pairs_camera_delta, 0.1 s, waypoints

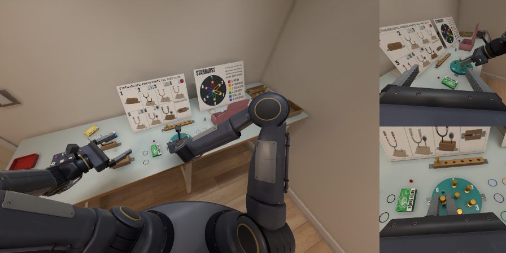R -78 84 726, -28 -6 96, 93 -28 25, 14. L -302 74 560, 59 -42 69, 77 55 -32, 110. Base. Camera 673, 0 -66 -75

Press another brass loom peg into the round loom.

R: position x=+1 y=+10 z=+4 rotation rx=-0.2 ry=+0.1 rz=+0.2 grip=-14 | L: position x=+0 y=+0 z=+1 rotation rx=+0.0 ry=-0.1 rz=+0.0 | base forward=+1 left=+0 turn_left=+0.0
